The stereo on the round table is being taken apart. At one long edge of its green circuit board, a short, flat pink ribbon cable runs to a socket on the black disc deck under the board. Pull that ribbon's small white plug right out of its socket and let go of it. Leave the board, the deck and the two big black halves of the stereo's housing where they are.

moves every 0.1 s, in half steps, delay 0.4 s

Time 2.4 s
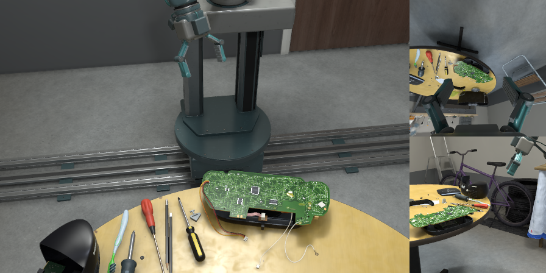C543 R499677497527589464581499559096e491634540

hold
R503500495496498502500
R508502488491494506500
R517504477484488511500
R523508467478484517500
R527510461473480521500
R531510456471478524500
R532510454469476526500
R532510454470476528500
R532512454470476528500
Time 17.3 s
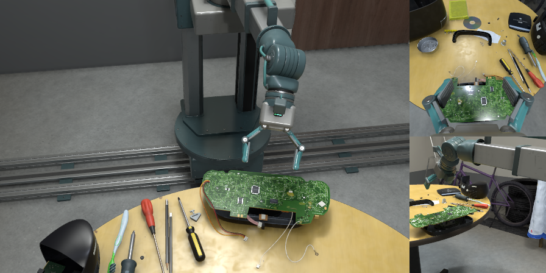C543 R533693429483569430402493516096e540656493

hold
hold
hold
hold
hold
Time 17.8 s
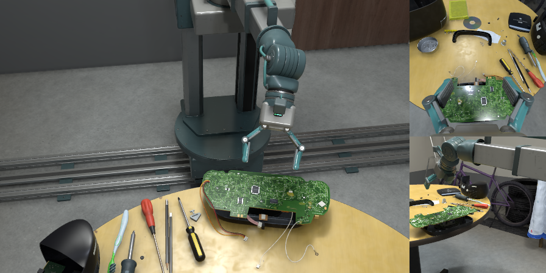C543 R533693429483569430402493516096e540656493

done
